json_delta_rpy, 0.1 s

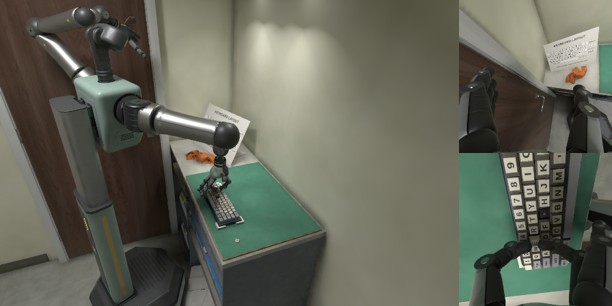R 380 -332 55, -6 1 -100, -93 36 6, 8, tips 0 -15 129, 23 93 137, 0 11 131, -23 93 137. L 327 244 675, 75 16 -64, -17 -89 -41, 126, tips 0 76 145, 23 -74 147, 0 -74 147, -23 -74 147. Base. Camera -322 -1169 871, 59 64 -48, 74 -67 2

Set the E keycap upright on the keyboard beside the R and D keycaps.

{"right": {"position": {"x": -0.2, "y": 0.0, "z": -2.5}, "grip": 0.00}}
